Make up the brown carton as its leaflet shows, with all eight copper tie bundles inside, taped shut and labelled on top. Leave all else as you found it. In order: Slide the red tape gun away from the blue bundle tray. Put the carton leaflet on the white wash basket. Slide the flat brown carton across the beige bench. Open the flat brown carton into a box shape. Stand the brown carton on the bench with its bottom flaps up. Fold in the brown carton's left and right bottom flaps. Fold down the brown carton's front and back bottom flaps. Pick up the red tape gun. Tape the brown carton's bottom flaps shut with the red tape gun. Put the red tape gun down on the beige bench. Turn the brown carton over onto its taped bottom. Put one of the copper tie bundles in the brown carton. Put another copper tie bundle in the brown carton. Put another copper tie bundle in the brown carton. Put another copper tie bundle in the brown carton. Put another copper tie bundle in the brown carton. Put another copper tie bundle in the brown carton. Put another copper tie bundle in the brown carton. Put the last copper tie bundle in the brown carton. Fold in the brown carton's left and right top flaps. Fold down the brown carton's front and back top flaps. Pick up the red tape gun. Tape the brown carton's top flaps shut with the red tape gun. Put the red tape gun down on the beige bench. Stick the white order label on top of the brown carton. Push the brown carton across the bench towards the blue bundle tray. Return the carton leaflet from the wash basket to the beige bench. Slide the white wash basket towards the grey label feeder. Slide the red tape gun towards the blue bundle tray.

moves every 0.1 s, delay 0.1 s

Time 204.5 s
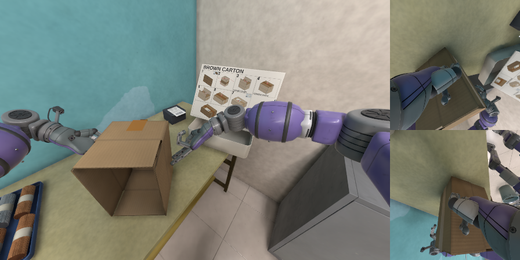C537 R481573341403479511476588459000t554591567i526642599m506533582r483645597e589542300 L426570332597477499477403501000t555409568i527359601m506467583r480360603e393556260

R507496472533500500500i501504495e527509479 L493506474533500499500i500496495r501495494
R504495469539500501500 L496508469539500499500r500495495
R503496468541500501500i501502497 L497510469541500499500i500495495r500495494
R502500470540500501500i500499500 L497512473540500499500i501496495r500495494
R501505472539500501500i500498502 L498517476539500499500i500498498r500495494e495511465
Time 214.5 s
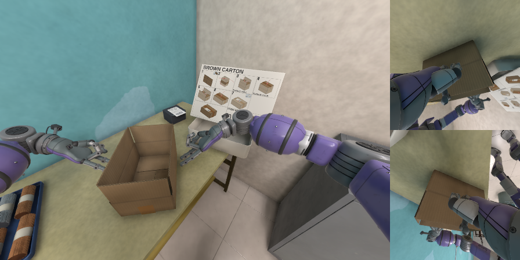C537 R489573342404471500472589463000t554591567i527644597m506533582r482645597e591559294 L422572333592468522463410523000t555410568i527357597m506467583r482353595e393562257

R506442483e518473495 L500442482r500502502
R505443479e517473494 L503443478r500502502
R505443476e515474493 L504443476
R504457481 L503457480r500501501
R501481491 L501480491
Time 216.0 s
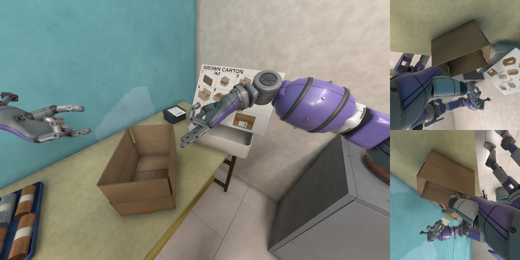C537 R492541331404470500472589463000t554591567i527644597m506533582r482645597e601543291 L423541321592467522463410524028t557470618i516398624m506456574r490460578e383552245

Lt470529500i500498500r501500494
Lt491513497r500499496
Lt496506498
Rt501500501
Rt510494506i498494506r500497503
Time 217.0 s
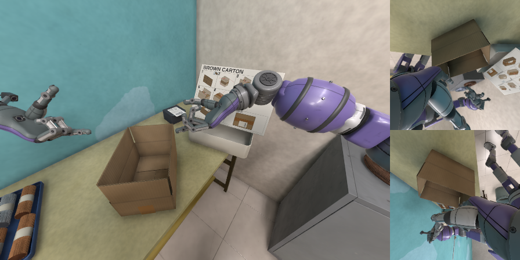C537 R492541331404470500472589463038t560524620i516615620m506540578r488551600e601543291 L423541321592467522463410524071t515512623i515396624m506456575r490460566e383552245

Rt471476500i499493503r501496482
Rt488488497r500499494
Rr500500496
Rt497497499 B500501502
B500503509
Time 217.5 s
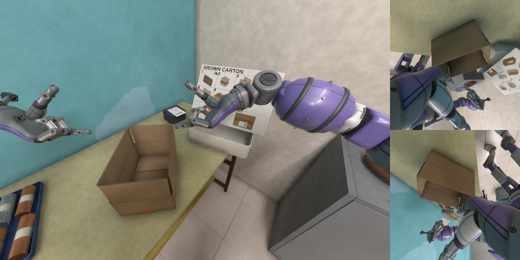C537 R492541331404470500472589463071t516489623i515606624m507543574r490540567e601543291 L423541321592467522463410524071t515512623i515396624m506456575r490460566e383552245

B499506520
B499509531
B499512541
B498515550
B498517560
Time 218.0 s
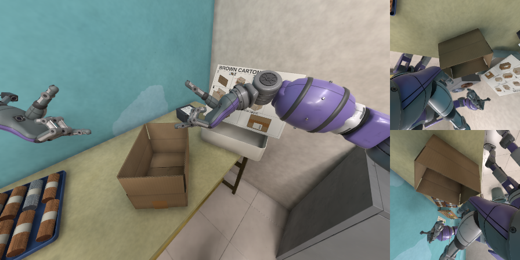C537 R492541331404470500472589463072t516488623i515606624m507543574r490540566e603543289 L423541321592467522463410524071t515512623i515396624m506456575r490460566e384552247

B497520568
B497521574
R499500500 B497523579
B497524582
B496524584
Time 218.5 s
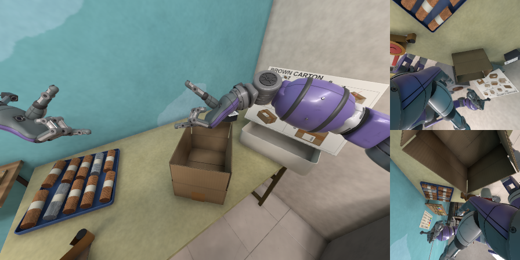C537 R492541331404470500473589463072t516488623i515606624m507543574r490540566e601543291 L423541321592467522463410524071t515512623i515396624m506456575r490460566e383552245

B496524584
B496524584
B497524582
B497523579
B497521573
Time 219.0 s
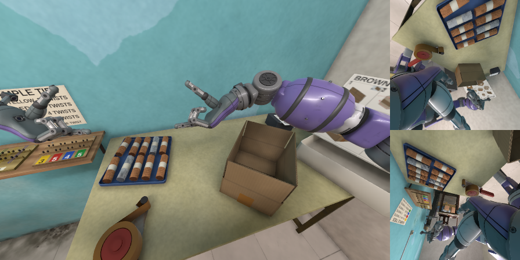C537 R492541331404470500472589463072t516488623i515606624m507543574r490540566e600543291 L423541321592467522463410524071t515512623i515396624m506456575r490460566e383552245

B497520569
B497518562
B498515552
B499512543
B499510533
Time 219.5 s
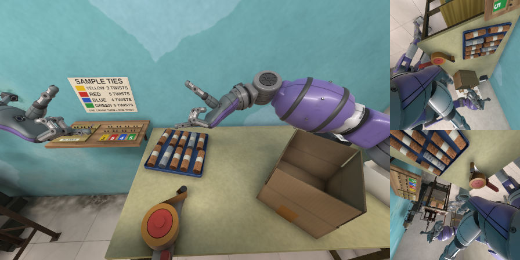C537 R492541331404470500473589463072t516488623i515606624m507543574r490540566e601543291 L423541321592467522463410524071t515512623i515396624m506456575r490460566e383552245

B499507522
B500503512
hold
hold
hold
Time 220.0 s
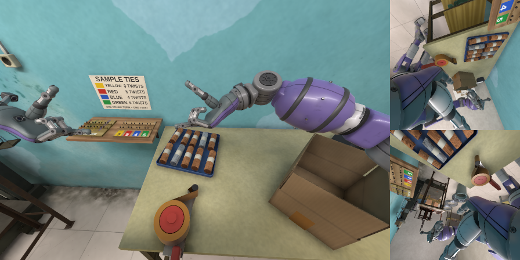C537 R492541331404470500472589463072t516488623i515606624m507543574r490540566e600543291 L423541321592467522463410524071t515512623i515396624m506456575r490460566e383552245

hold
hold
hold
R500507501e498516501 L501507501e502511503
R500516501499500500500e495537503 L500516501499500500500e503527506
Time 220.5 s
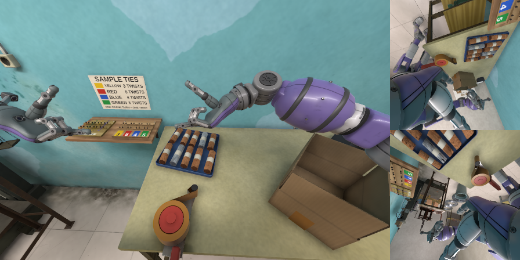C537 R492541331404470500472589463072t516488623i515606624m507543574r490540566e601543291 L423541321592467522463410523071t515512623i515396624m506456575r490460566e383552245

R499525501e493553504 L500525501e504539507
R500523501e493552504 L500523500e503539506
R500516499e493545504 L500515499e502533506
R501509498501500500500e492536503 L500509499501500500500e502525505
Re493521502 L500500499e502512504
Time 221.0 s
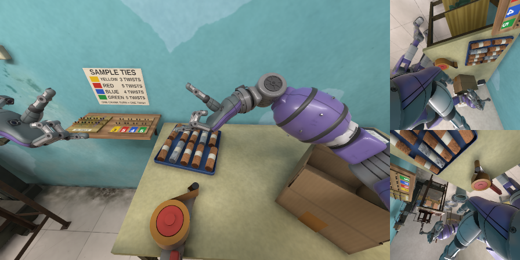C537 R493541327404471501473588462072t516488623i515606624m507543574r490540566e598554288 L424541317592468522463410524071t515512623i515396624m506456575r490460566e385557243

R500497500
hold
hold
R500501500
Lt500498501i500501500
R498487502504499501500t499506502i500494502 L508499502508502501500t500490501i500506501
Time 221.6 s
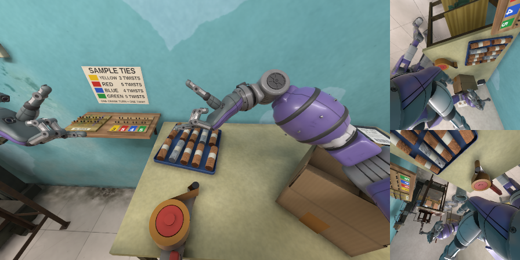C537 R493540326404471500473589463072t516488623i515606624m507543574r490540566e596559289 L424539317592468522463410524071t515512623i515396624m506456575r490460566e386559244

R495465505510498501500t499511501i500489501 L521496507520506502500t500484501i500511501
R493449507514497501500t500511501i500488501 L530494510529509503500t500487501i500509500
R492444507515496501500t500511500i500489500 L533493511532510503500
R492444507516496501500t500510500i500488500 L532493510532510503500i500507499
R491443507516496501500t500511500i500488500 L532493510531510504500t500499498i500509500
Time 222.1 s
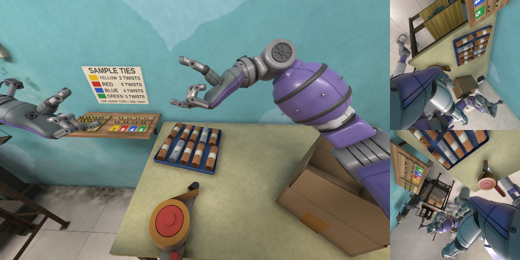C537 R491522329405470491473593477052t515501625i515592625m507543574r490540566e590552296 L434537319594467500467406495047t515495626i515410626m506456575r490460566e390562250

R492446508516496501500t500511500i500489500 L531493510531511504500t500493499i500510500
R493449509517496501500t500510500i500488500 L532493510531511504500t500491500i500511500
R496459510518496502500t500510500i500488500 L531494511531512504500t500490500i500511500
R499470512520495501500t500509500i500495500 L530494510530512505500t500490500
R503482515523493501500t500509500i500496500 L530494510531512505500t500491500i500506500
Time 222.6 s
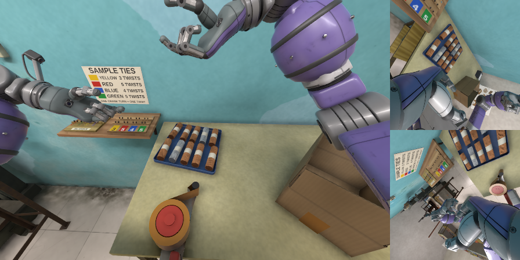C537 R487498332406473477472596500028t515515625i515574626m507543574r490540566e578536304 L449534322593480470468416455033t515489625i515424626m506456575r490460566e399563263

R506494517526492500500t501507499i501489498m500500499r500500499 L529494510530512505500t500490500i499504500
R508506519527491500500t500501500i500498500m499500500 L528495510530513506500t500496499i500508498m500500499
R510513520529490499500t500505499i500496499 L528495510530514506500t501485496i502519495m500500497r500500497
R512520521529489498500t499500500i499504501m500500501 L527496510530515506500t500499500i500502500m499500500r501500500
R512522520529489498500 L526497510529515506500t501492499i501505499m500500499r500500499
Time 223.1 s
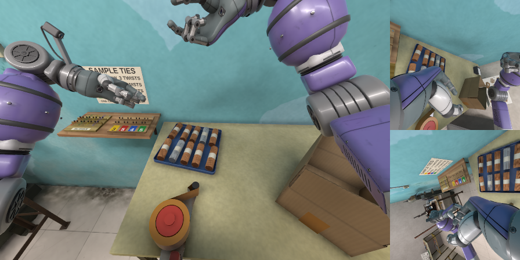C537 R491495340412491453469586541014t515526624i516565625m506543574r490540566e571530307 L465533327582516445459450424011t515473623i516439624m506456573r490460565e410558275

R512525520529488497500r500500501 L525498509528515507500t499505501i498490502m500500502r500500502
R513527521530487496500i500501500e497497500 L525499509529516507500t500503501i499492501
R513529520530486496500 L524500510528517507500m500500501
R513530519529486496500 L522501509527517507500
R513533519528485495500 L522502509528518507500
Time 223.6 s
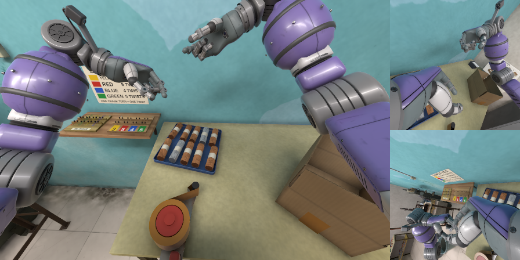C537 R498509350425524438460558571015t515526624i515567626m507543574r490540566e569529308 L477533332561554442440484422014t515474624i515433625m506456574r490460566e421550284

R513533519527485494500 L520503509527518507500e513481508
R514535519528484493500 L520504509527520508500e510476507
R515536519528484492500 L518505509526520508500e506474505
R514539518527483492500 L514511510525519507500e503480503
R514539518526482492500 L507515511524519507500e505488502
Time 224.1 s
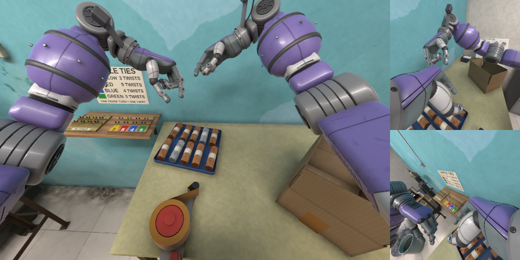C537 R505526359444557440445529578015t515526624i515567625m507543574r490540566e566530308 L485536337537582457419505441015t515474625i515432625m506456574r490460566e428539288

R514541517525482491500 L498523513522518507500e505498502
R514542517525481490500 L492530516521518507500
R515544517525481489500 L484538518519517507500
R515544518524480489500 L477543519517517507500
R515545517523480489500 L473546520516516507500
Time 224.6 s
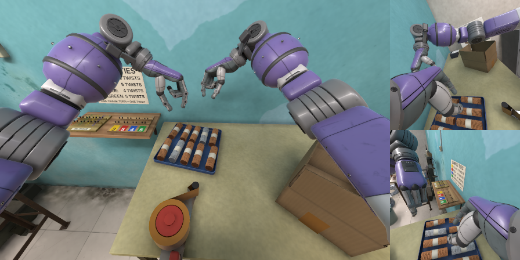C537 R514550369475589462422505563015t515526624i515567625m507543574r490540566e564533309 L484549346514598487403511477015t515474625i515432625m506456574r490460566e430538289

R515546517522479488500 L472548520517516507500
R515546516522480488500 L473547520517516507500
R515547516522479487500 L473547520516516507500
R512535512516484490500 L480535515512512505500
R506517506 L490517507506506503500
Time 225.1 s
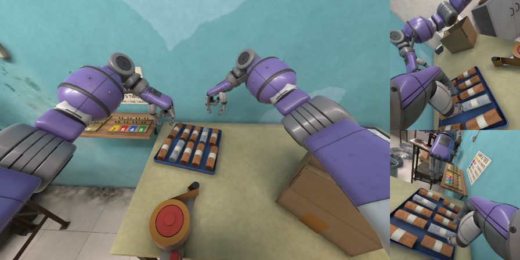C537 R522571378501600492407504536015t515526624i515567625m507543574r490540566e565542308 L471571356503599510400503505015t515474625i515432625m506456574r490460566e429545288

R501503501502498499500 L497503501502502501500
L500499500
hold
hold
hold
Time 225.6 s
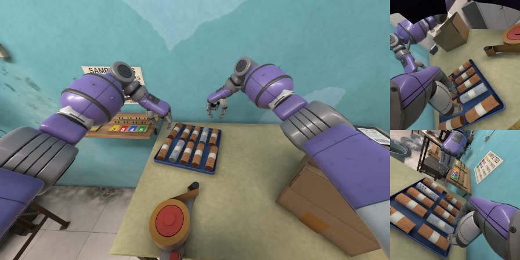C537 R524578381508600503404507526015t515526624i515567625m507543574r490540566e565543308 L467578359501598518401499513015t515474625i515432625m506456574r490460566e429546288

hold
Re503495500
hold
Re507490499
Re507488499
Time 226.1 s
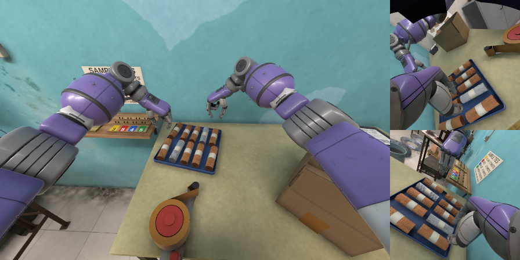C537 R524578381508600503404507526015t515526624i515567625m507543574r490540566e566542308 L467578359501598518401499513015t515474625i515432625m506456574r490460566e429546288

Re507487498
Re505488498
Re504487499
Re503487499
hold
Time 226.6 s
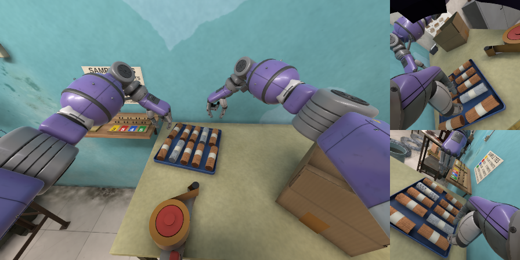C537 R524578381508600503404507526015t515526624i515567625m507543574r490540566e568536308 L467578359501598518401499513015t515474625i515432625m506456574r490460566e429546288

hold
hold
hold
Le496496499
Le494492499
hold
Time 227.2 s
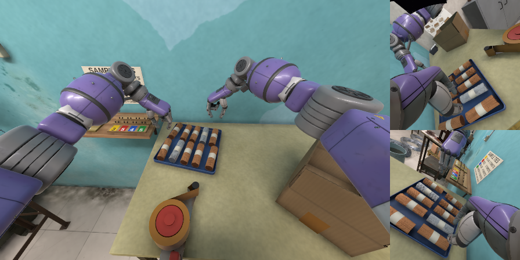C537 R524578381508600503404507526015t515526624i515567625m507543574r490540566e569534308 L467578359501598518401498513015t515474625i515432625m506456574r490460566e429545288

hold
hold
hold
R500518498 L499518499e496506498
R500536496500501500500 L497536499500501500500
R500548495 L496547499500502500500
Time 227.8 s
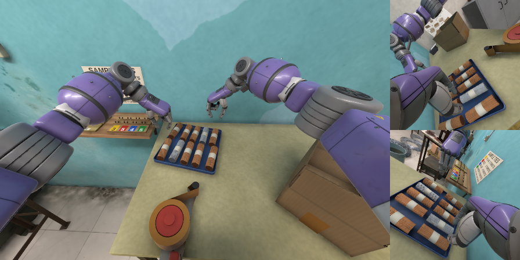C537 R524580381508600503404507526015t515526624i515567625m507543574r490540566e569535308 L467580359501598518401498513015t515474625i515432625m506456574r490460566e427544288

R500543496 L497543499
R500541497e501517498 L498541499
R500537498 L498537499
R500522499 L499522500
hold
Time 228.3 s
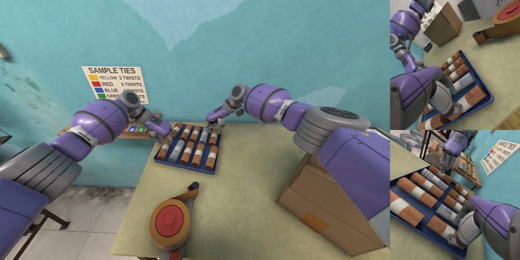C537 R524600379508600503404507527015t515526624i515567625m507543574r490540566e571545306 L466600358501598518401499515015t515474625i515432625m506456574r490460566e428554286

R500500500
hold
hold
R498503500t501497500i500503500 L503503500t500503500i500497500
R497505501t501494500i500507500 L505505499t500507500i500494500
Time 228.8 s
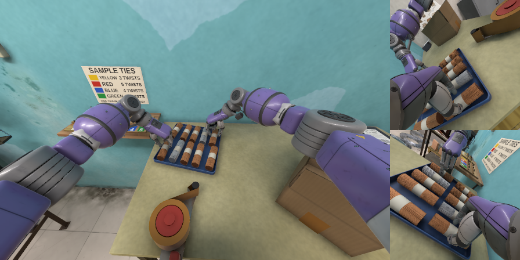C537 R524604379508600503404507527015t515526624i515567625m507543574r490540566e571546306 L465604358501598518401498515015t515474625i515432625m506456574r490460566e429555285

R497507501t500494500 L507508498
R497508501 L506509498
R497511501 L507511498
R496513501 L507513498
L506509499
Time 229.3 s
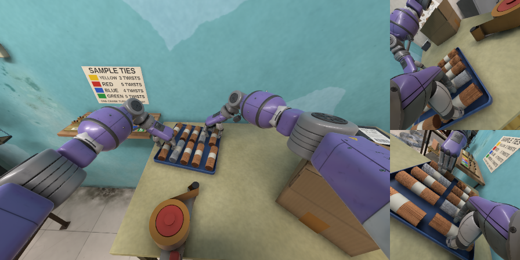C537 R523607379508600503404507527024t515520624i515573625m507543574r490540566e568548307 L468607358501598519401498515025t515482624i515427625m506456574r490460566e429557285

R499504500 Li499498501
Lt500499500
Ri499501500
Ri499502500 Lt500498500i500499500
Li500499499
R501500501
hold
Ri500501500
